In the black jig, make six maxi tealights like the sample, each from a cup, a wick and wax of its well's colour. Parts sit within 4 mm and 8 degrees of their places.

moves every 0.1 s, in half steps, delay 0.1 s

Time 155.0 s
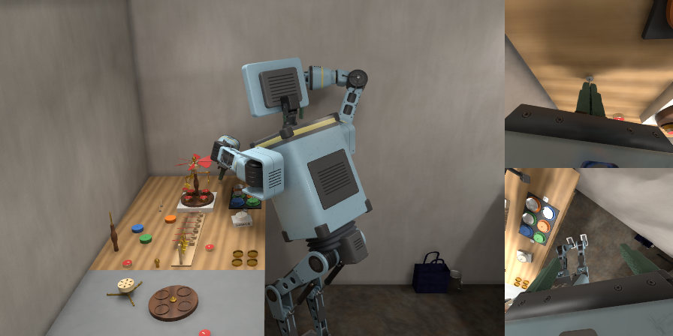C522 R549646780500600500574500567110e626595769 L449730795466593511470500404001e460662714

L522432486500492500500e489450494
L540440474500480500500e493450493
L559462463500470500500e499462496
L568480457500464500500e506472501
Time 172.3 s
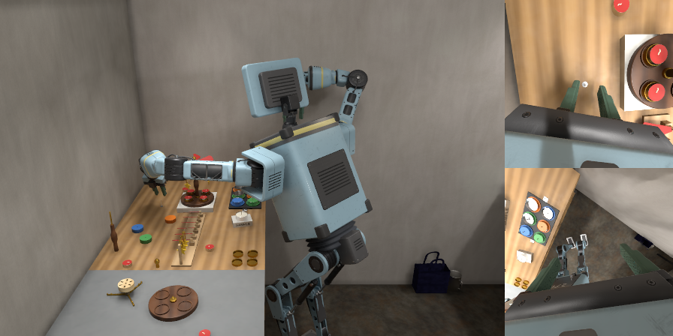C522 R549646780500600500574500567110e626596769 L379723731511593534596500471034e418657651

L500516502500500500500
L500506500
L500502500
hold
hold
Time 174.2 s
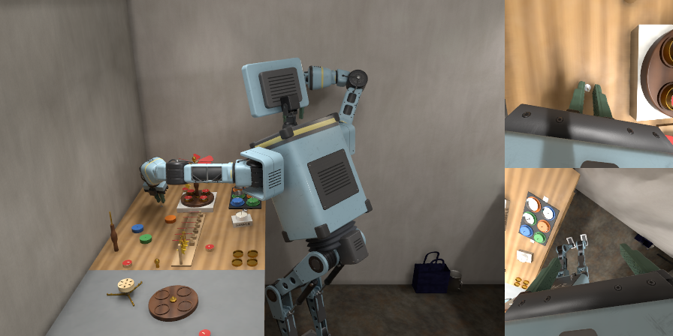C522 R549646780500600500574500567110e626596769 L378733731511593534596500471004e418662653

hold
hold
hold
L500488500
L500470500
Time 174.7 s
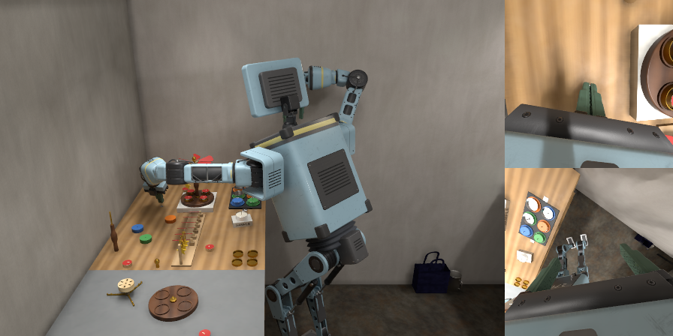C522 R549646780500600500574500567110e626596769 L378733731511593534596500471001e418662652

L499442504e500468498
L498420510500498500500e502454502
L497406521500494500500
L494402529500490500500
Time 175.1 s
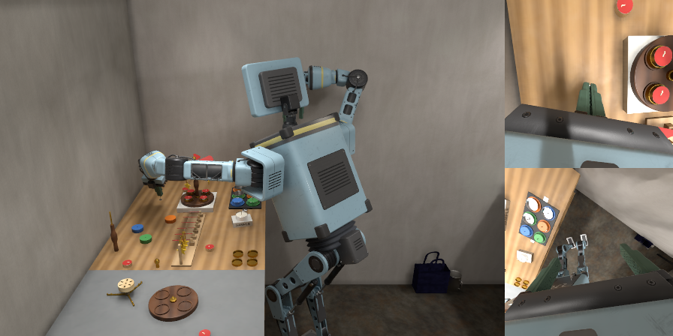C522 R549646780500600500574500567110e626595769 L378719732510593534596500472001e418654653

L492400538500486500500
L493404546500482500500
L505410556500478500500e518456552
Re500502502 L522422563500478500500e522454549
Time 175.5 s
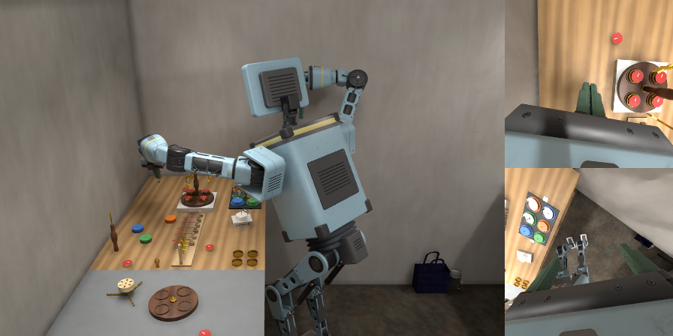C522 R549646780501600500574500567110e626595769 L377697741506593536599500483001e421645662

L543438568500478502500
L559458570500476500500
L569464570500476500500
L577484565500478500500e519472531
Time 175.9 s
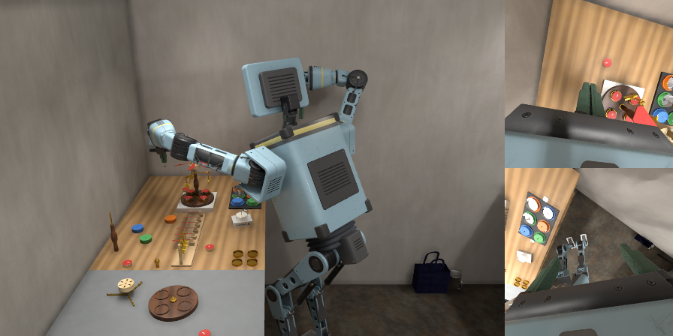C522 R549646780500600500574500567110e626596770 L387685756500593536600500501001e425638670

L583492564500478500500e523470531
L584498560500478500500e525472533
L585502556500478500500
L589502553502478500500
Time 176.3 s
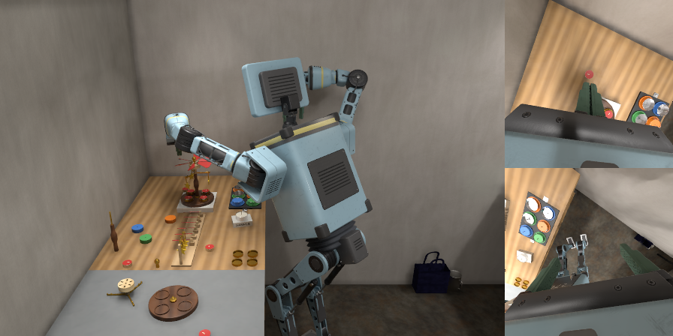C522 R549646780500600500574500567110e626595770 L405683770493594535598500518001e431632678

L594504548502478500500
L597508538500476500500e536470535
L599514525500476500500
L601520511500478500500
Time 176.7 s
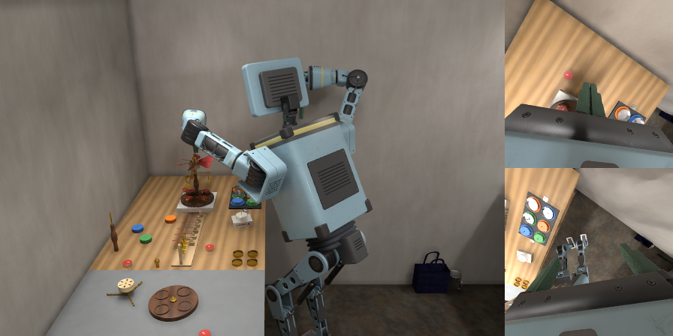C522 R549646780501600500574500567110e626596770 L426685780487593533594500535001e438626685

L596532495500478500500
L591540484500476500500
L590550478500476498500e516492514
L585556475502478498500
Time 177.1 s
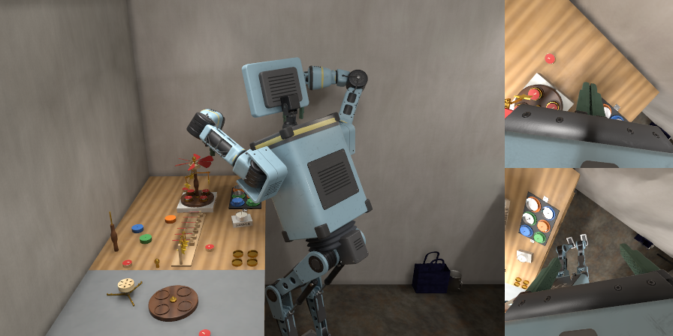C522 R549646780500600500574500567110e626596770 L447692778481593531586501550001e443622688

L579562472502478500500
L576564468500478500500
L574564466500482498500
L566564468500486498500e529506532
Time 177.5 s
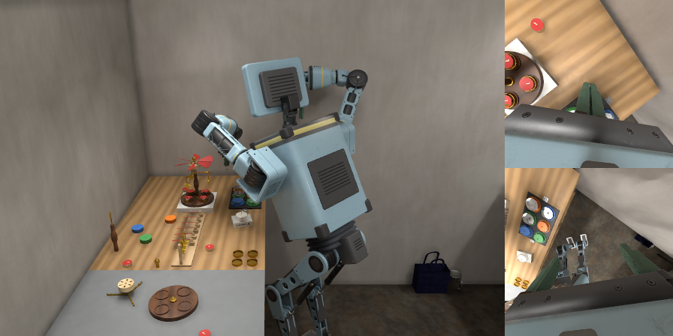C522 R549646780500600500574500567110e626596770 L465706772477593528577500563001e448622694

L553556476500492500500e529506530
L540546484500496500500
L525534490
L509524495
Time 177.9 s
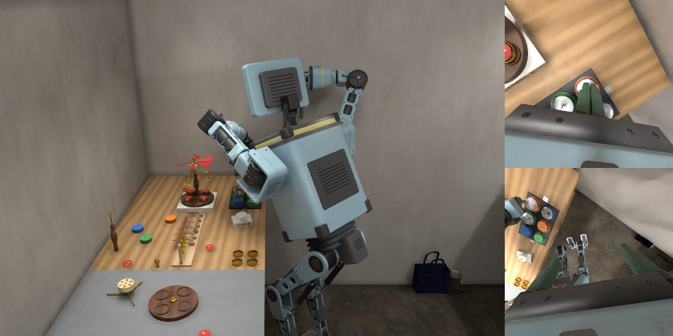C522 R549646780500600500574500567110e626596770 L475718767476593526574500568001e452624700

L502514498
L500506500
hold
hold
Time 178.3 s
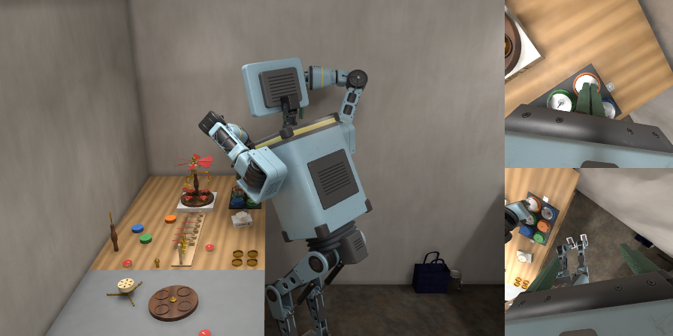C522 R549646780500600500574500567110e626596770 L476720767476593526574500568001e452625700

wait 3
L500512500
L502526498
L504536497
L504540497
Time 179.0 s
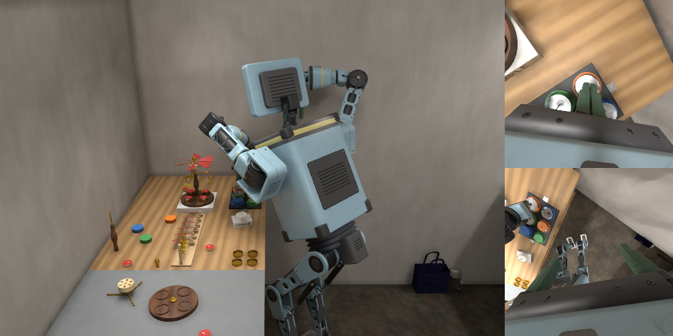C522 R549646780500600500574500567110e626596770 L476725766476593526574500568001e452628702

L500532500
L500522500
L500510500e492516501
L502506500500500500517e488518498
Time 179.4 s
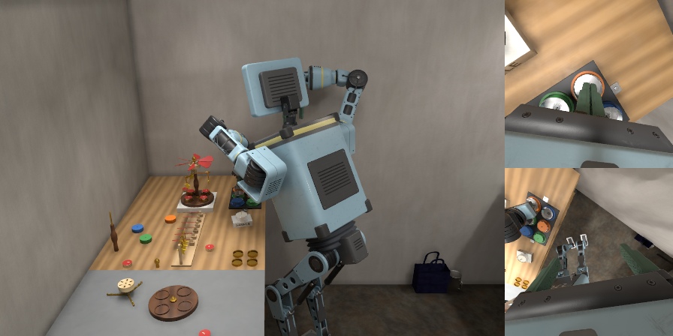C522 R549646780500600500574500567110e626596770 L476730766476593526574500568001e452632703

Le492514499
hold
hold
hold
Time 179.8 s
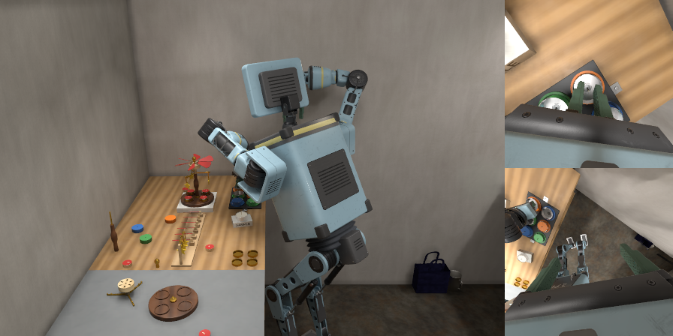C522 R549646780500600500574500567110e626596770 L477730766476593526574500568018e451634703

hold
L500486500
L499468496
L494448477
L489434455498500498540e479446453
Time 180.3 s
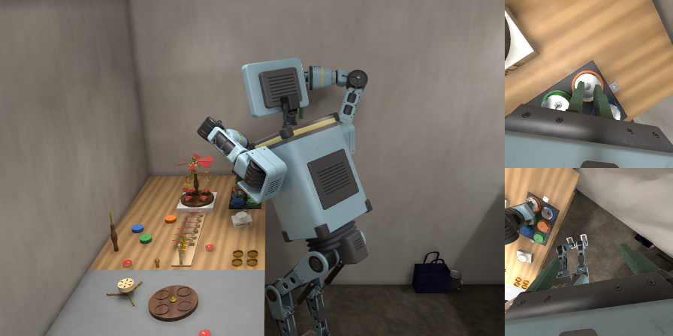C522 R549646780500600500574500567110e626596770 L476724764476593526574500568018e449629700

L485432431495500495540e468446436
L483440414493498493540e445470419
L479448404491500493530e440482410
L477452402489500492500e447484407
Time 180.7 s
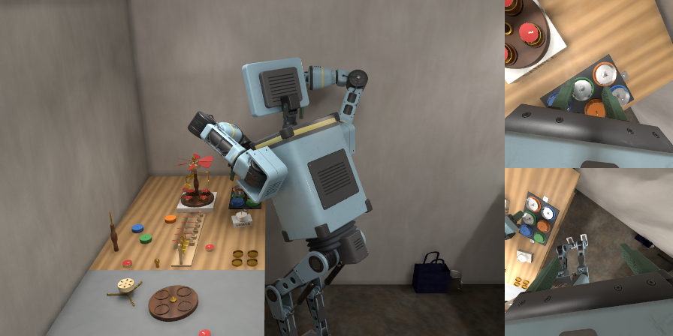C522 R549646780500600500574500567110e626596770 L472710747480595523574500568065e439621683

L474456399488500490500e442504398
L472460399488500490500e447510395
L466466398486500488500e450522388
L462470399486500488500e456534385
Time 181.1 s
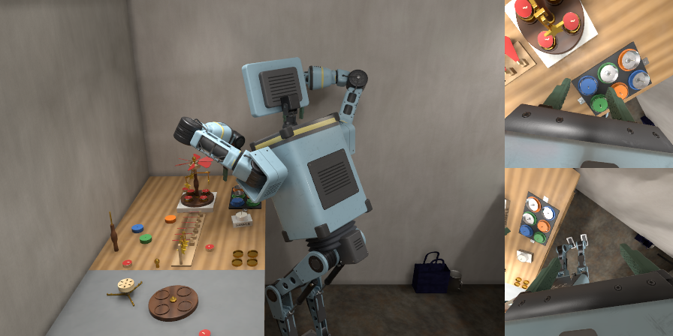C522 R549646780500600500574500567110e626596770 L466701725487598515574499568066e428622659

L456480399486498488500e464540382
L449488403486500490500e472552381
L441498404486500490500
L433508407486500490500
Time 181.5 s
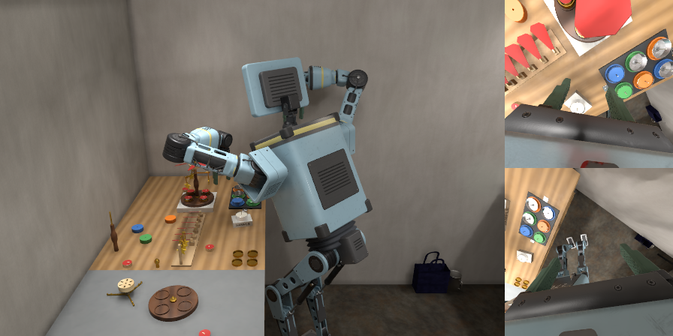C522 R549646780500600500574500567110e626596770 L455698703495600506574500568066e422633633

L428514416486500490500
L423520423486500490500
L417526432486500490500
L410532441486498490500
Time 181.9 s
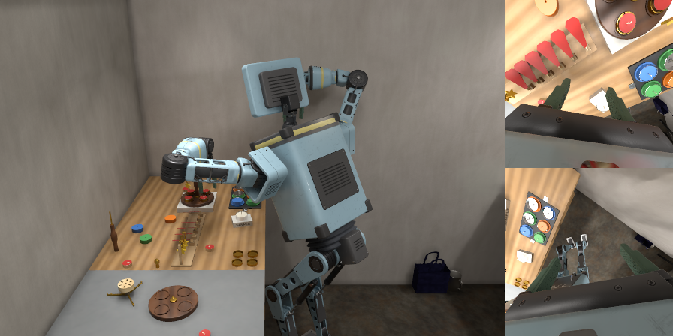C522 R549646780500600500574500567110e626596770 L439702686503600497574500568066e424645612

L408534452488498490500e511524464
L406534454488500490500
L405532450487500492500
L407532446487500492500
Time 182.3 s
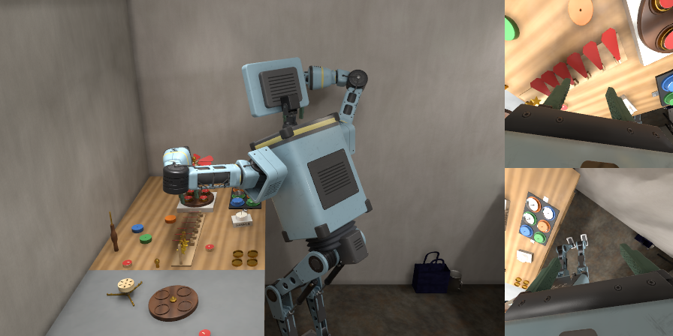C522 R549646780500600500574500567110e626596770 L419709675512599488573499568066e425650606

L408528443488500490500
L410526439488500490500
L410526439489500492500e496500513
L410526439487500492500e491496520
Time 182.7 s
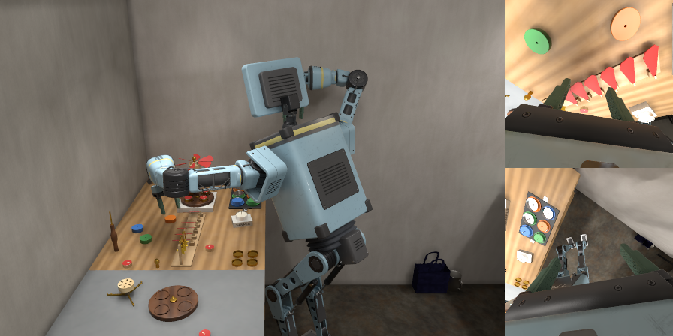C522 R549646780500600500574500567110e626596770 L399715662520596480573499568066e425652606

L412524439489500494500e490498526
L416528440491500495500
L432532452
L448532467496502501500
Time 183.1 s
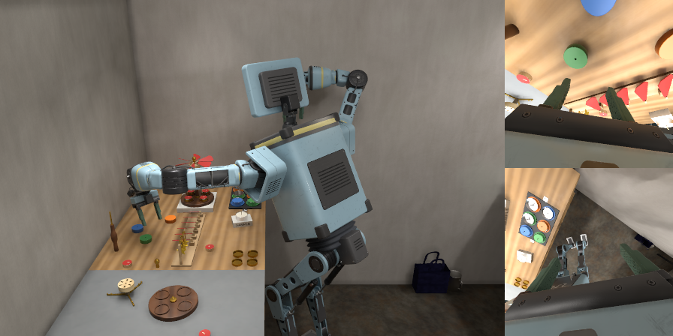C522 R549646780500600500574500567110e626596770 L382721650525594475573499568066e423653611

L471530482
L487524494
L495516497
L498508500
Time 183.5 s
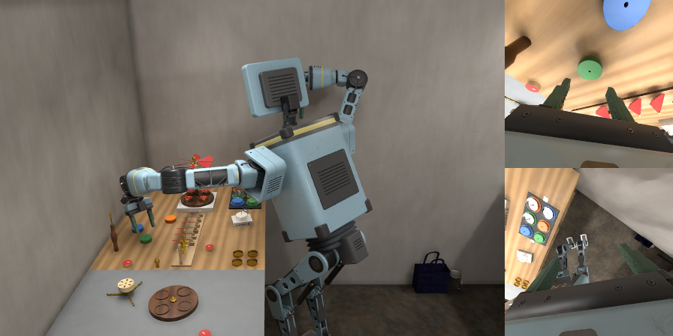C522 R549646780500600500574500567110e626596770 L378726647524593474574500568066e422654614

hold
hold
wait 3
L500510500500500500497
L500524498
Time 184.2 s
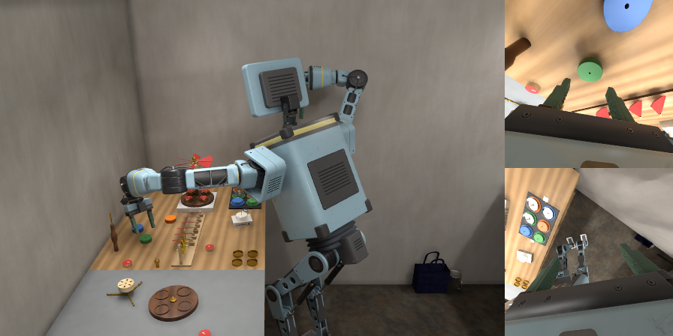C522 R549646780500600500574500567110e626596770 L378726648524593473574500568066e422655614

L498538498500500500497
L498542498500500500497
L500532500500500500496
L500516500e500514500
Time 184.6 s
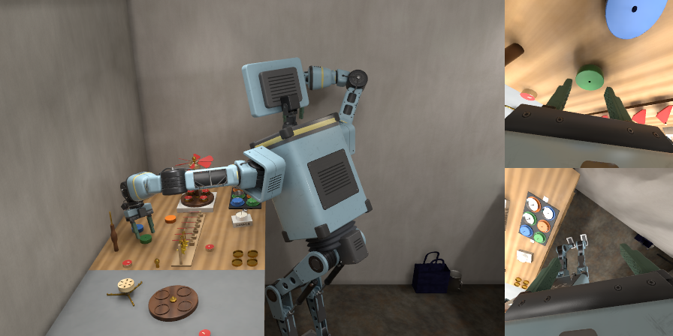C522 R549646780500600500574500567110e626596770 L378734647524593473574500568059e421657616

hold
hold
hold
L500500500500500500497
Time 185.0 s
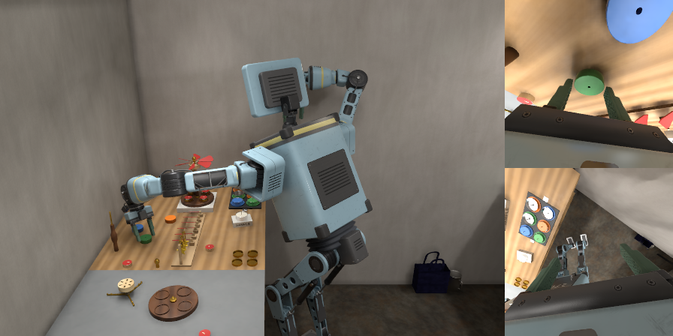C522 R549646780500600500574500567110e626596770 L378735647524593473574500568059e421658616

hold
L500500500500500500497
hold
L500500500500500500497
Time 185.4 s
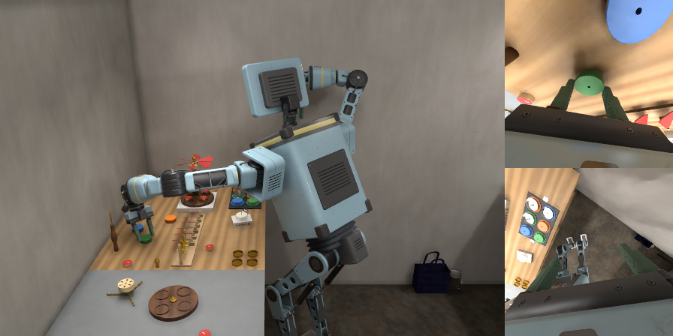C522 R549646780500600500574500567110e626596770 L378735647524593473574500568051e421658616

hold
L500500500500500500497
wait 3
L500486500
L502470502
L511444506
L522424513500502500500
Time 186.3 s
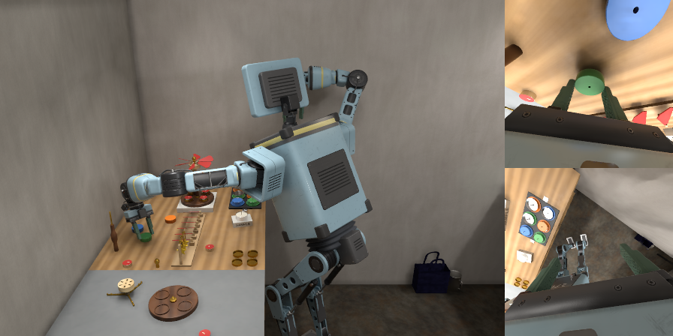C522 R549646780500600500574500567110e626596770 L378731647524593473574500568050e422657614

L546424523500508500500
L570438536500514498500
L586454543500522498500
L590468547500526498500e506490489
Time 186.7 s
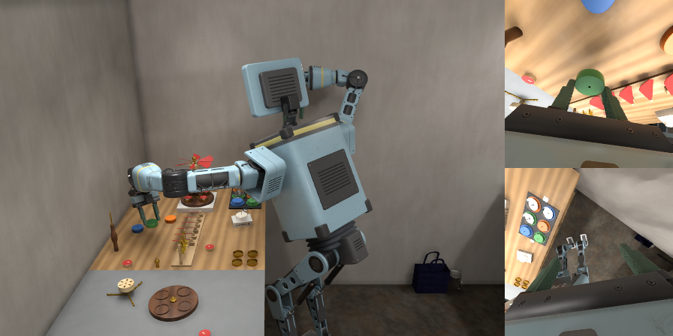C522 R549646780500600500574500567110e626596770 L390716653522593472579500562050e424654607

L592478547500528498500e504490497
L594480548500530498500e501490506
L598486548500532498500e494490515
L598488548500530498500e491486524
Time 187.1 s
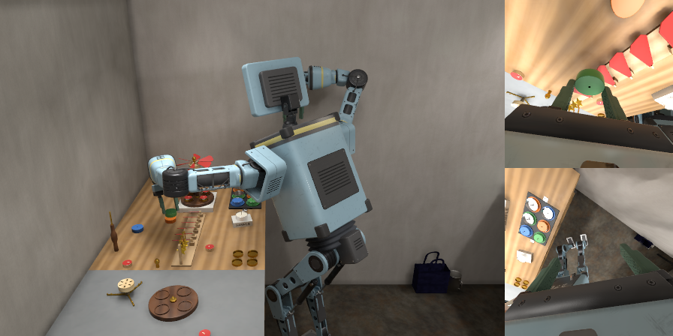C522 R549647780501600500574500567110e626596770 L410711664515593467590501543050e424652609

L598494546502530498500e489482534
L598500546502530498500
L596504546500530498500
L597508550500530498500
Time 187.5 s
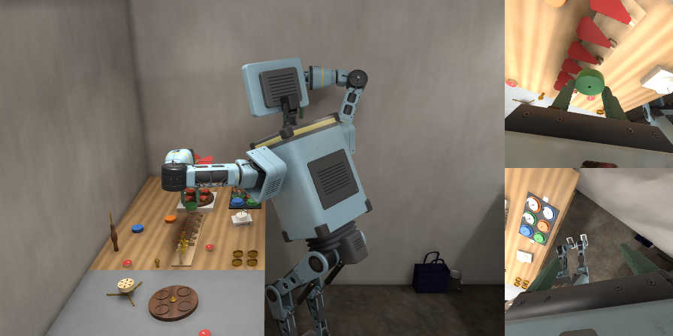C522 R549646780500600500574500567110e626596770 L431710673507593465598501521050e421648618

L593510554500530498500
L590510559500530498500e488482607
L587512566500530498500e497480624
L580514573502530498500e505486627
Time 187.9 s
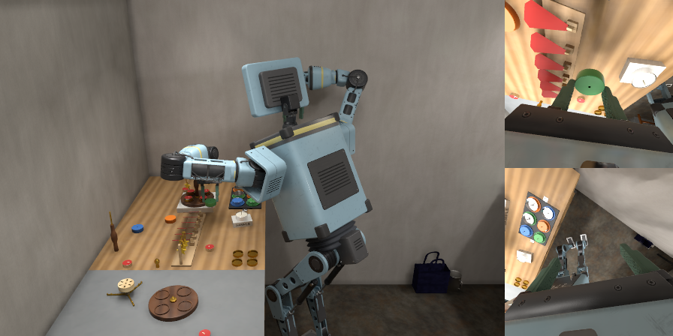C522 R549646780501600500574500567110e626596770 L451711686499593464600501498050e418644641

L569514582502530498500e516490629
L556510590500530500500
L545510598500530500500
L538510603502530498500
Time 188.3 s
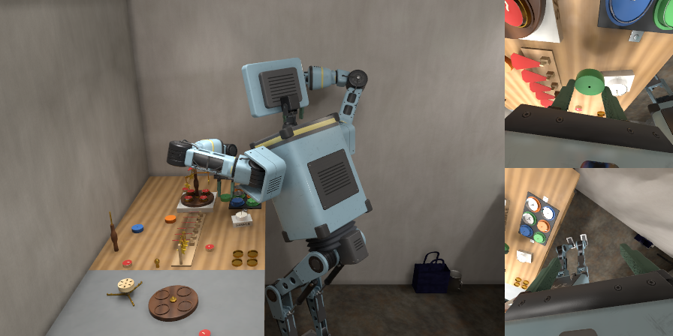C522 R549646780501600500574500567110e626596770 L465714704490593465597500475050e424644669

L530510605502530498500
L526508605500530500500e553506595
L522508606500524502500e553502583
L518510602502520500500
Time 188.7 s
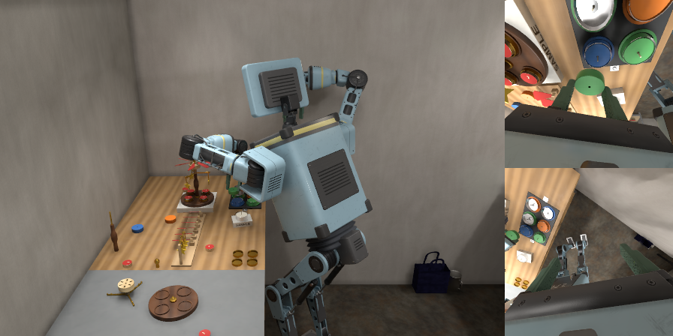C522 R549646780500600500574500567110e626595770 L472716727483593467589500454050e434645690

L513514585502514500500
L510512565
L506518538
L501518518500502500500
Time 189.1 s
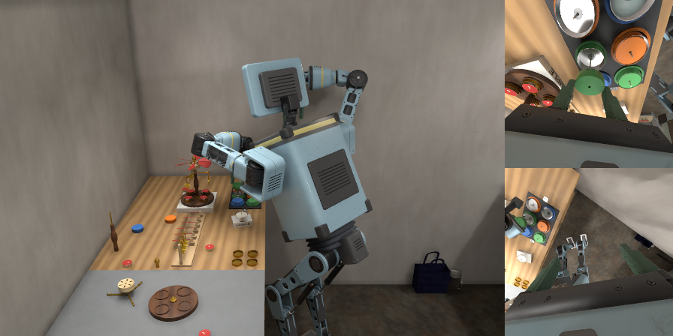C522 R549646780500600500574500567110e626596770 L475719744481593469585500447050e442649700

L499514506
L498506500502500500500
hold
L500500500
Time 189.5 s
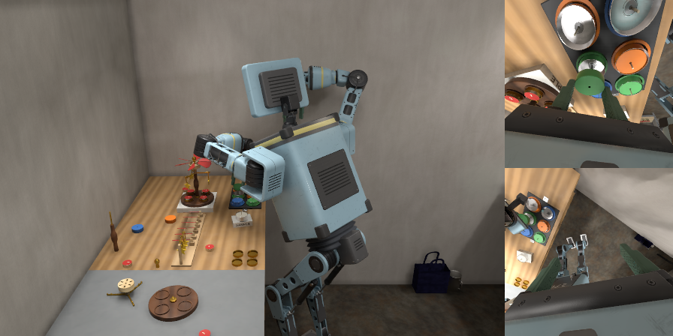C522 R549646780500600500574500567110e626596770 L475721745481593470585500447050e442650701

hold
hold
hold
L500512500
